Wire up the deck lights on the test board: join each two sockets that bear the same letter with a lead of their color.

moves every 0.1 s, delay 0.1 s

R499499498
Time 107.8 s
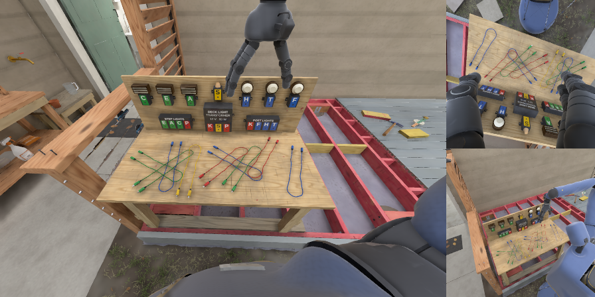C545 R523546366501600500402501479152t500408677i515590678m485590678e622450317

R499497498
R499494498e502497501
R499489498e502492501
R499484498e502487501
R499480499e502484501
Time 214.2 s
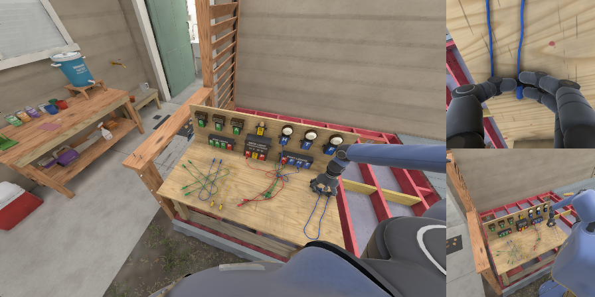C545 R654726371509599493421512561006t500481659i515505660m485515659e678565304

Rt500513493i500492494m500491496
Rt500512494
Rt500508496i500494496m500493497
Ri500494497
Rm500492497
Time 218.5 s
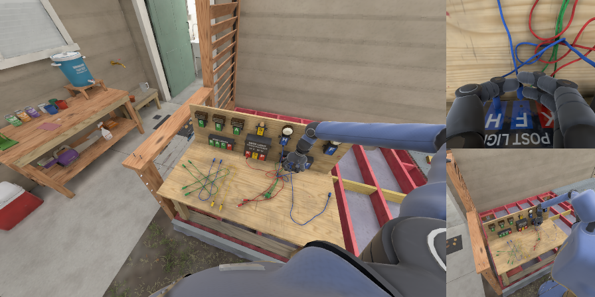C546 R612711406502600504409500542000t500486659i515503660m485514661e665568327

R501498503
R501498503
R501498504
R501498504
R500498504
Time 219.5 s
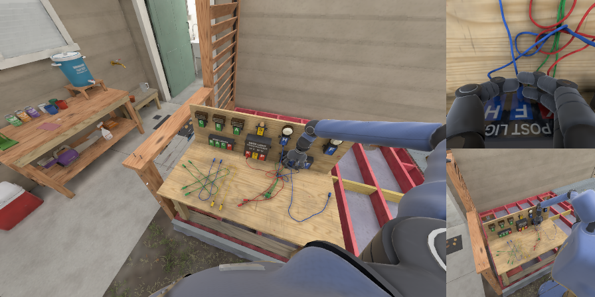C545 R614711411503600505409500542000t500486659i515503660m485514660e664569329

R502499507m500487494
R502499507
R502498507
R499499499500500500500
hold
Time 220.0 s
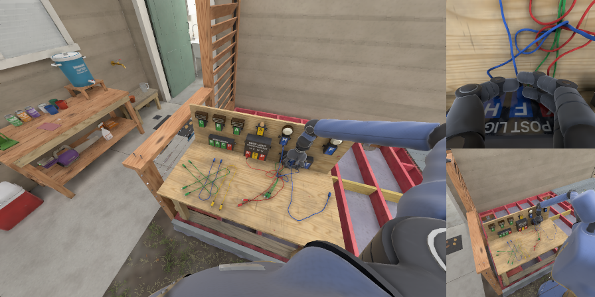C545 R614711412503600505409500542000t500486659i515503660m485514661e664569330

hold
hold
hold
hold
R499498499500500500500
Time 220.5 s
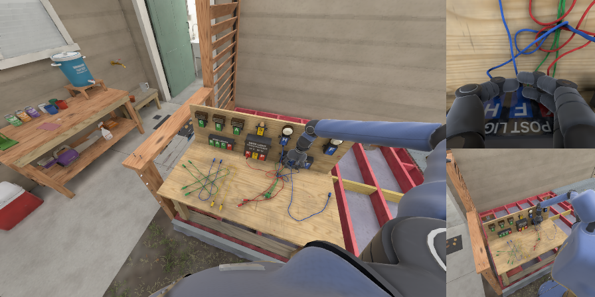C545 R614711411502600505409500541000t500486659i515503660m485513660e664569329

hold
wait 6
Rt500514492
Rt500509494i500496496m500492495
R500499499t500499498i500509499m500501498
Rt500491501i500517500m500508499
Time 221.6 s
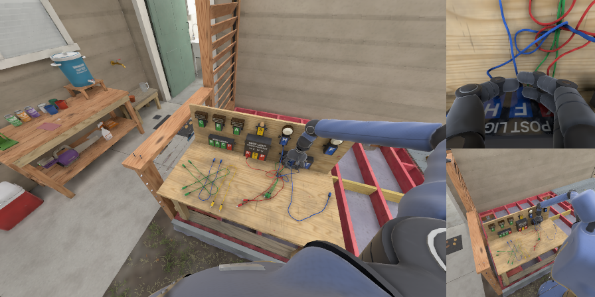C546 R614711411502600506409500541001t500486659i515505659m485514660e664569328

Rt500489502i500519501m500509500
Rt500489502m500509500
Rt500491501m500509501
Ri500502500m500507501
R500500499499500500500t500496500m500506502
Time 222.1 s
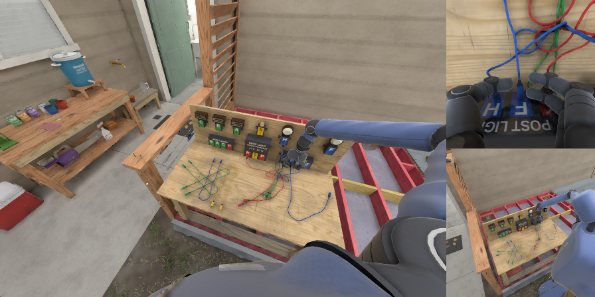C545 R614710411502600506409500542026t500474659i515523660m485523659e664569329

Rt500498500
hold
Rt500499500m500502502
R499500498t500501500
Rm500501502
Rt500502500m500500501
hold
Rt500502501
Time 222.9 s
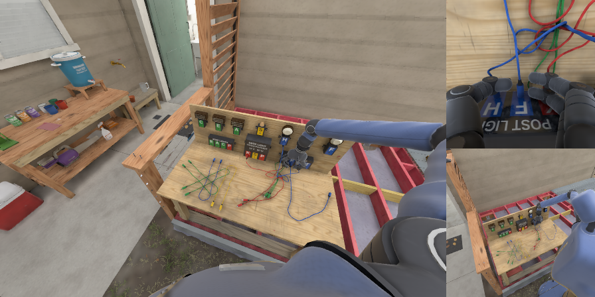C546 R614710411502600505409500542027t500474658i515523660m485525661e664569329

Rm500499500
Rt500502500m500498500
R499500498
R498496495m500498500
R498491491t500502500m500498500
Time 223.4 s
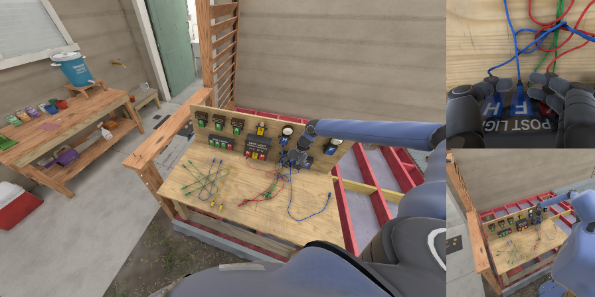C546 R614710411502600505409500542025t500476659i515523660m485524661e664569328

R497486481500501500500t500501500
R498483470500502500500t500499500
R504483456499503500500t500499500
R511487447498504500500
R523492445498505501500
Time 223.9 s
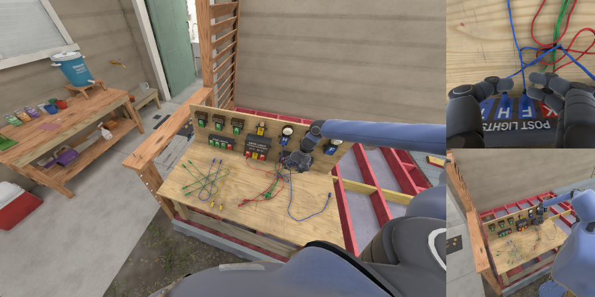C546 R614703396503600505411500545024t500476659i515523660m485522661e673565315

R533495447498506501500
R543497453498506501500
R549499460499506501500
R553501467499506501500
R556505470498505501500
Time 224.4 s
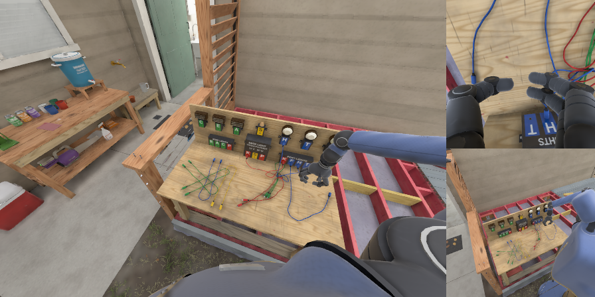C545 R635702372502600502416500554024t500476659i515523660m485522661e684557289

R554510476498505501500
R553516480499505500500
R541521488500504500500
R529524494500503500500
R516521499500502500500
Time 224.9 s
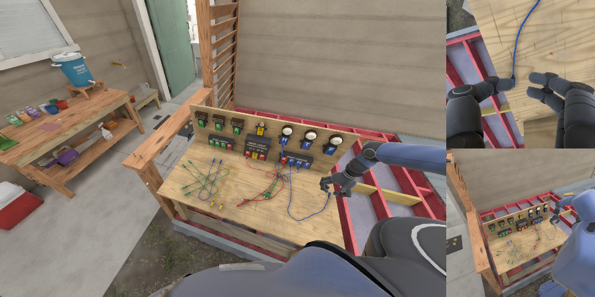C545 R662712362500600500421500562024t500476659i515523660m485522661e686555282

R506514501
R500506500
R499501499
hold
hold
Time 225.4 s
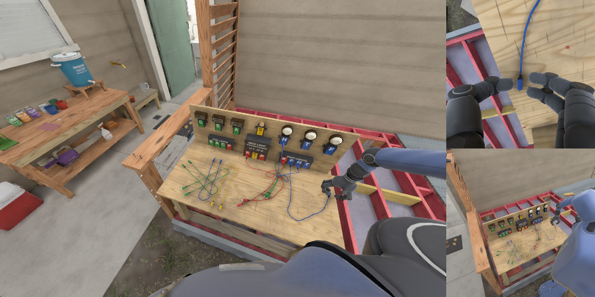C545 R664717362500600500422500562024t500476659i515523660m485522661e685556284

R500501499
R501504499
R501509499
R500513500
R500515500
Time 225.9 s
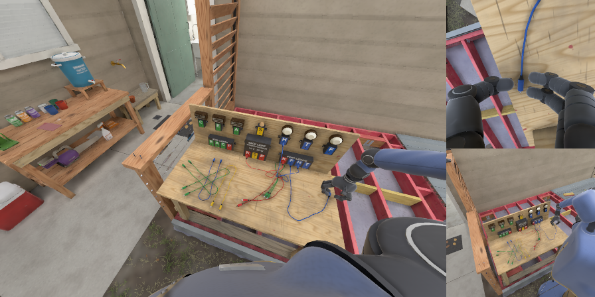C545 R665721362500600500422500562024t500476659i515523660m485522661e684558286

R500515499
R499511499
R499506499
hold
Rm500501500
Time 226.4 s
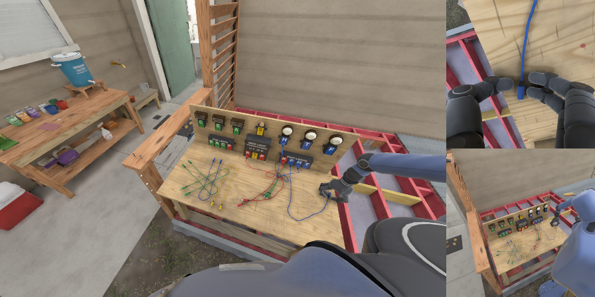C545 R665727362500600500422500562024t500476658i515523660m485522660e683560289

R499500498500501500500
hold
hold
Rt500504500i500496500m500496500
Ri500495500m500495500
Rt500504500i500495500
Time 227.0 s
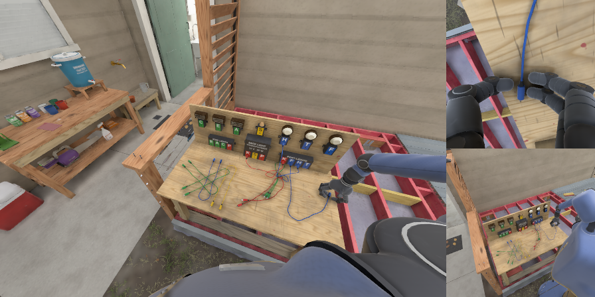C545 R665727362500600500422500563019t500479658i515520660m485520660e684560289

R499499499t500503500i500495500m500495500
Rt500503501i500495500m500495500
Ri500495500m500495500
Rt500503500i500495500m500495500
Rt500500501i500495500m500500501
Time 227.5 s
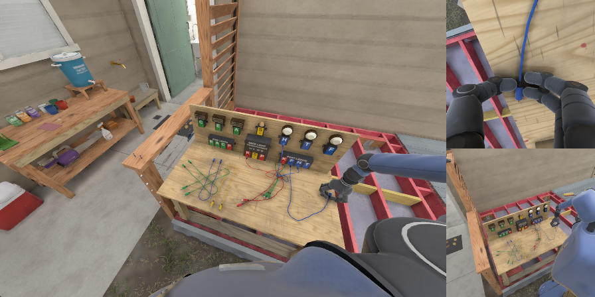C545 R665727362500600500422500563009t500482658i515514660m485514660e684560289

Rt500499500i500495500m500501500
Ri500495500
Ri500495500
Ri500495500
Ri500495500
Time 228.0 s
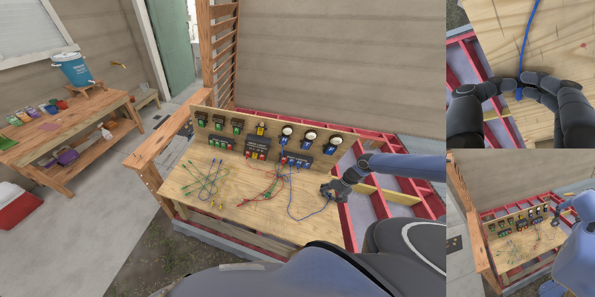C545 R665727362500600500422500563007t500482658i515508660m485514660e684560289

Rt500503499i500499499m500498499
Rt500508497i500496497m500494497
Rt500513494i500492495m500490495
Ri500492495m500490495
Rt500507497i500495497m500492497
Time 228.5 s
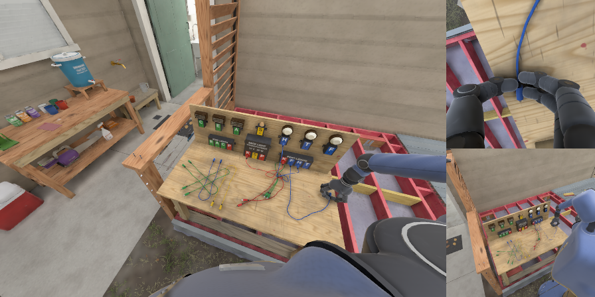C545 R665727362500600500422500563001t500485657i515504659m485514659e683560289

Rt500504498i500497498m500494498
hold
Rt500505498
R499498499
R499493499
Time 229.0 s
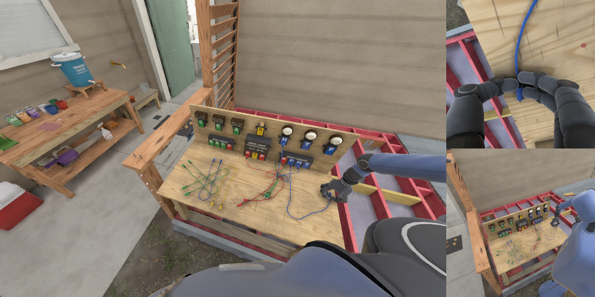C545 R665726362500600500422500563002t500485658i515504659m485514660e684560289

R499486499
R499475499500498500500
R498464500501497499500
R497451502501496499500t500506497i500496498m500493497
R494444504501494499500t500507496i500495497m500492496
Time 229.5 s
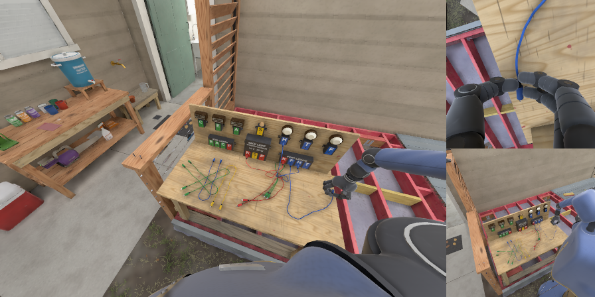C545 R664712363501600501420500560002t500485658i515504659m485514660e686554281

R488441508501493500500t500508496i500494497m500490496
R482440512500493500500t500510495i500493496m500489495
R476443516500493499500t500511494i500492495
R472447520500493499500t500512493i500491494m500487493
R474453527500494499500t500512493
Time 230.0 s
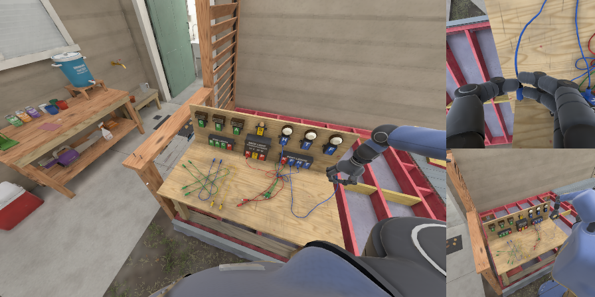C545 R654679372502600503412500548000t500486658i515504659m485514661e687550276

R479460535501494500500
R488474538501494500500i500491495
R498486535500496500500
R503495526
R503498516t500509495i500493496m500490495
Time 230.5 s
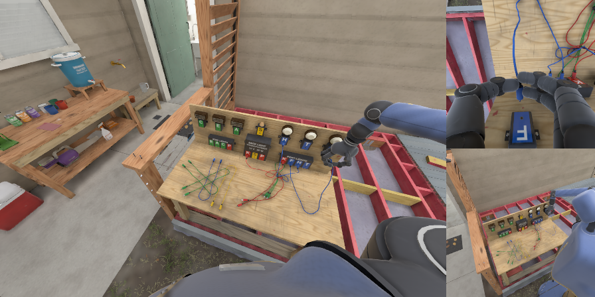C546 R651670389502600504409500542000t500486658i515503659m485513660e684553287

R501498506t500508496i500494497m500491496
R499497501501500499500t500506498i500496498m500493497
R499498499
Rt500506497
hold
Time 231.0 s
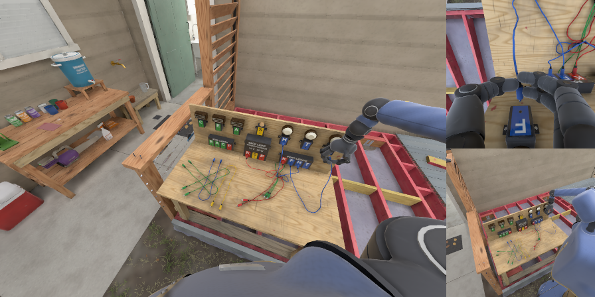C545 R651670390502600504409500542001t500485658i515504660m485514661e684554289

hold
R500498500
R500498502
R501498503
R501498504
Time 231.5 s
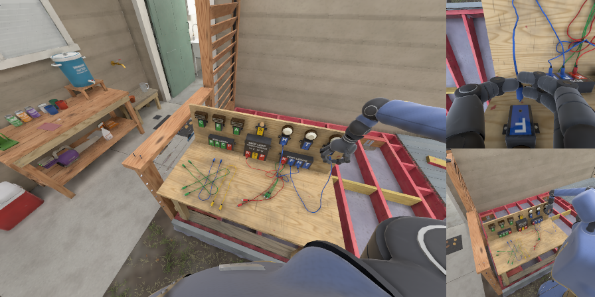C545 R652671392502600504409500542001t500485658i515504660m485514661e684554289

R501498504
R500498504
R501498503
R501498503
R501498503
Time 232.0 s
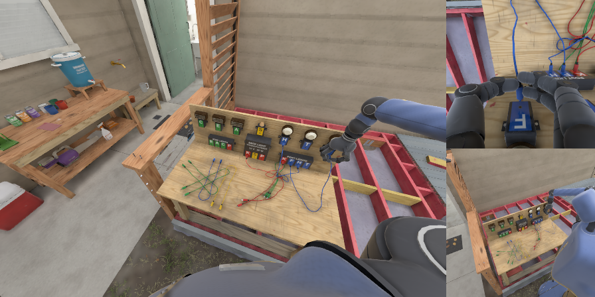C545 R653671394502600504409500542001t500485658i515504660m485514661e683555291

R501498504
R501498504
R500498503
R500498503
R501497503
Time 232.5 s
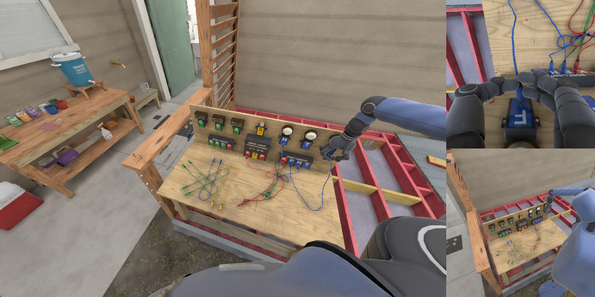C545 R654671397502600504409500542001t500485658i515504660m485514661e683555293

R501497503
R501498504m500492496
R501498505t500508496i500494497m500491496
R501498506t500509495i500493496m500490495
R502499506t500511494i500492495m500489494
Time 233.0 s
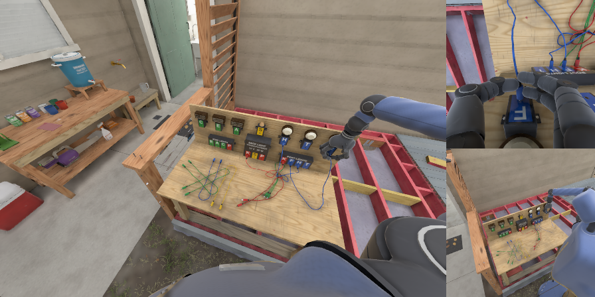C545 R655670399502600504409500542001t500485658i515503660m485514661e682556295

R502499507t500512493i500491494m500488493
R502498507t500513492m500487493
R502498507i500491493
R499499499i500491494
Rt500513493
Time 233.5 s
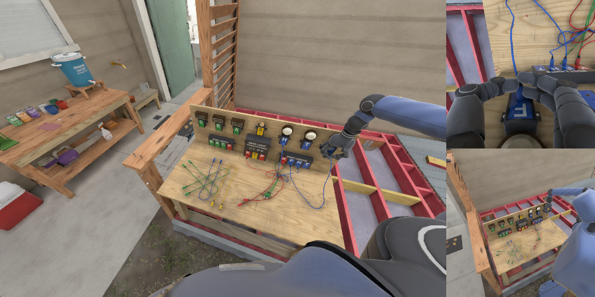C545 R655670400503600505409500542000t500486658i515503659m485514661e682556296

hold
hold
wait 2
R499498499
hold
hold
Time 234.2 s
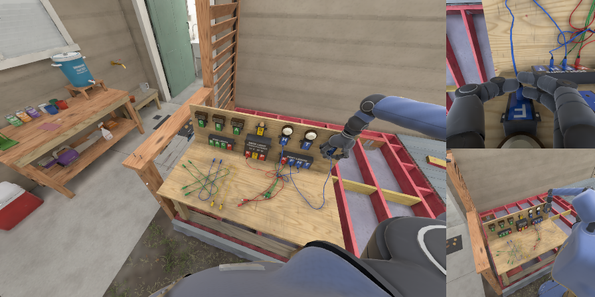C545 R655670399502600505409500542000t500486658i515503660m485514661e682556295

hold
hold
R499498498
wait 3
R499498499t500512493i500492495m500488494
R500499499t500505496i500501497m500495496
Rt500495501i500513500m500504499
R499498499t500490502i500519500m500508499
Rt500489503i500518501m500509500
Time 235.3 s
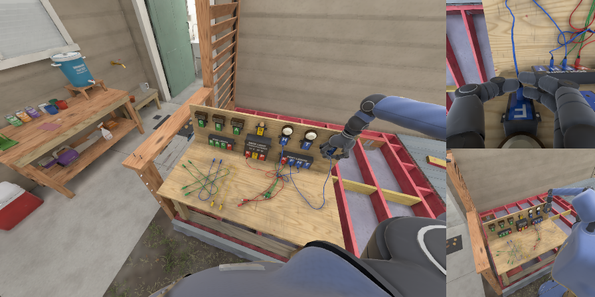C545 R655670399502600504409500542006t500484658i515509659m485516660e682556295

R499498499t500491501i500511501m500507500
Rt500497499i500504500m500503500
Rt500500499
hold
Rt500501500
R499497498
R497495495500499500500
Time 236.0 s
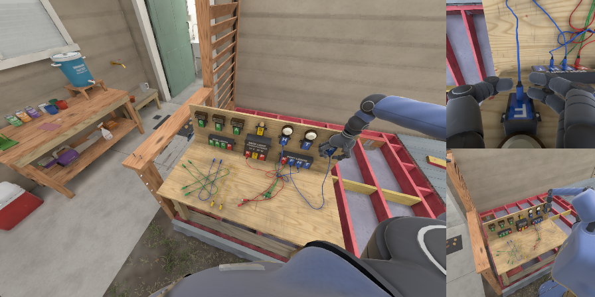C545 R655670399502600504409500542025t500476659i515523660m485523660e682556295

R494492490500498500500
R487490482500495500500
R479489474500491500500
R469493467500484500500
R460498464500479501500
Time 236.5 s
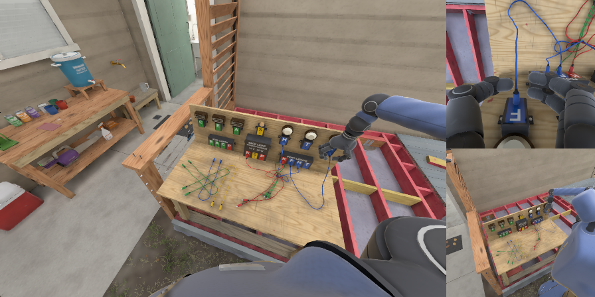C545 R646666389502600505404501528025t500476659i515523660m485523660e684553288

R453503465499475501500
R451507468499474501500
R449510472499474501500
R447512475499474501500
R446513479499474501500
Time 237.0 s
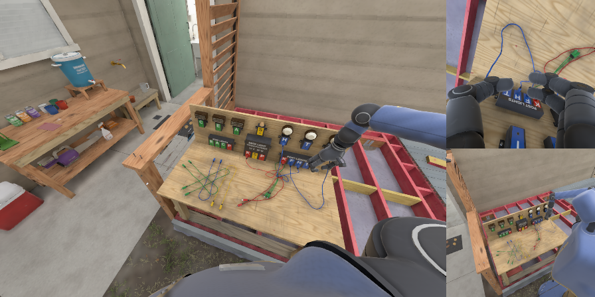C545 R620671373499600504402500481025t500476659i515523660m485523660e684554288

R445515481499474500500
R445517484499474500500
R445517486499474500500e486516535
R445518488499474500500e484518537
R445518489499474501500
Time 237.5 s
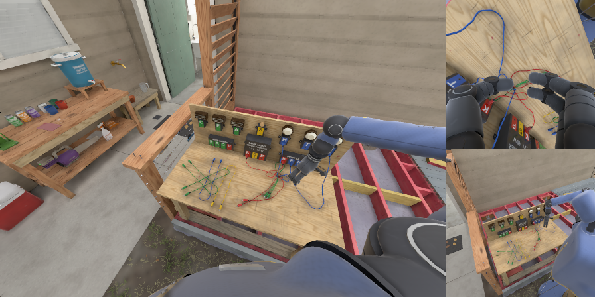C545 R594679366498600502419500441025t500476659i515523660m485523660e677563306

R446521489499474500500
R446521491499474500500
R446523492499474500500
R447523493500474500500e467526541
R447525493500474500500
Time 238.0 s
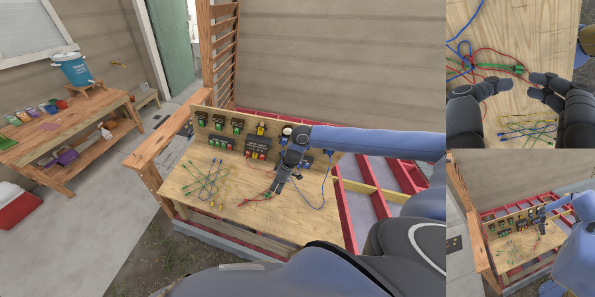C546 R563693361498600498461498408025t500476659i515523660m485523660e662578329

R448527494500474499500
R452530494500475499500e459521539
R456532494500477500500e461515535
R466530496500482500500
R476527496500487500500
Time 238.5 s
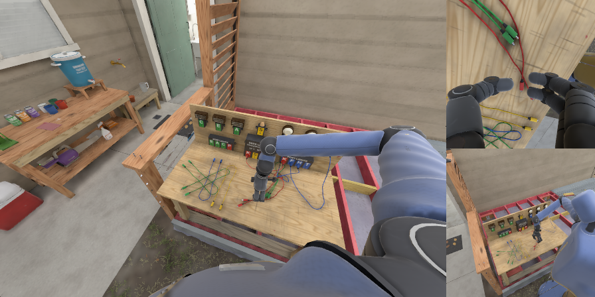C546 R541708359500600497501497400025t500476659i515523660m485523660e641590349

R486521497500492500500
R494513498
R499506499501499500500
hold
hold
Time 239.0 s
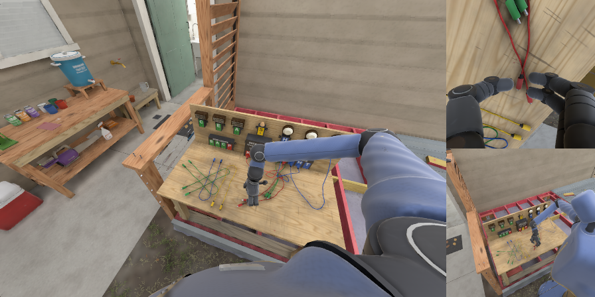C546 R536717358501600497512497401025t500476659i515523660m485523660e636595351

hold
R498501498500502501500
R498504497499505501500
R499509497498509500500
R499512497498512500500
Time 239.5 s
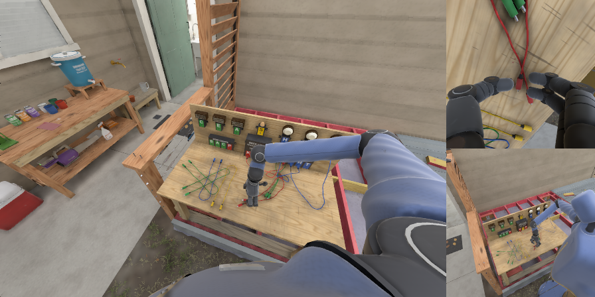C546 R536719358500600496505496400025t500476659i515523660m485523660e636596351

R499515497498511500500
R499515498499508500500
R499511499
R499507499
hold
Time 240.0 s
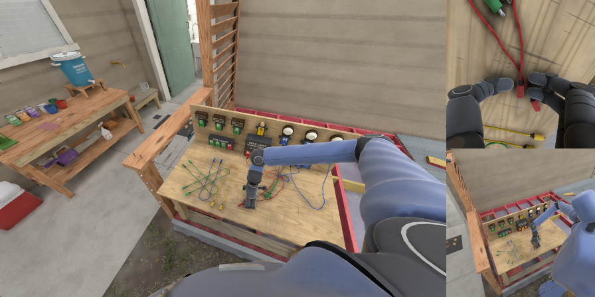C546 R536726357499600494493494400024t500476658i515523660m485523660e636600349

hold
hold
Rt500503500i500497500m500497500
Rt500504500i500496500m500496500
Rt500504500i500496500
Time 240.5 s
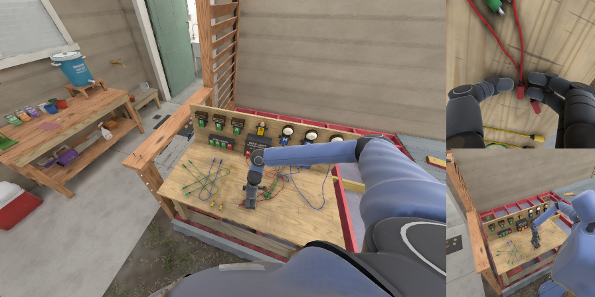C546 R536726357499600494493494400019t500479658i515520660m485521659e636600349

Rt500504500i500496500m500496500
Ri500496500m500496501
Rt500503500i500496500m500496501
Rt500503500i500496500m500496501
Rt500503500i500496500m500495500
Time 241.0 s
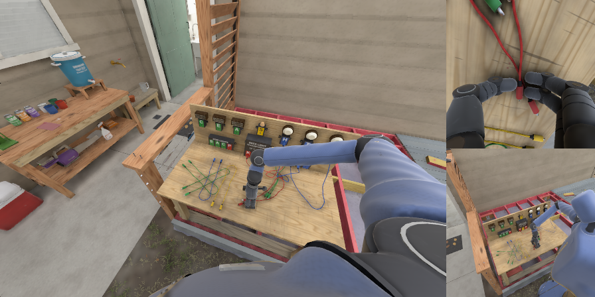C545 R536726357499600494493494400010t500483659i515515660m485517660e636600349

Rt500504500i500496500m500495500
Rt500498500i500496500m500501500
Rt500498500i500496500m500501500
Ri500496501
Ri500495500
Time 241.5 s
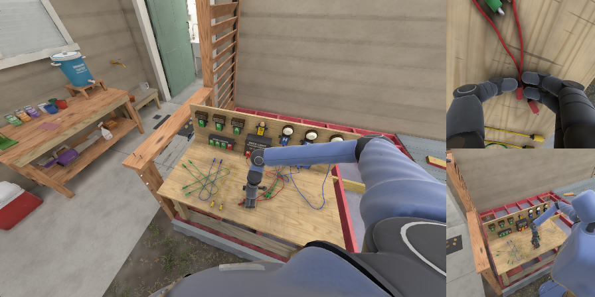C546 R536726357499600494493494400008t500482659i515510660m485517660e636600349

Ri500495500
Ri500495500
Rt500503499i500499499m500499500
Rt500508496i500496497m500495498
Rt500513493i500493494m500491496
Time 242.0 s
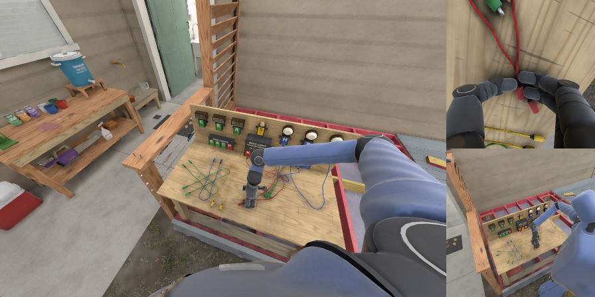C546 R536726357499600494493494400003t500485658i515505659m485516659e636600349

Ri500491495m500490496
Ri500492496
Rt500510495i500492496
Rt500511494i500492495m500490496
Rt500512493i500491495
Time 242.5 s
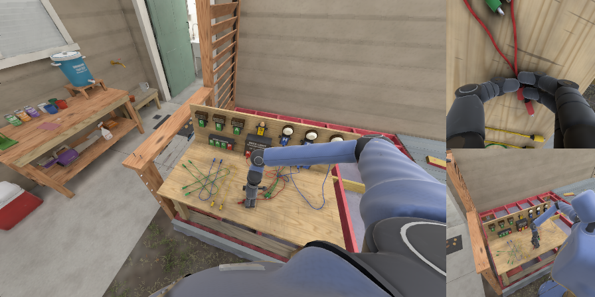C546 R536726357499600494493494400000t500487658i515504659m485514659e636600349

hold
Rm500490496
Rt500512493i500490495
hold
Rm500489496
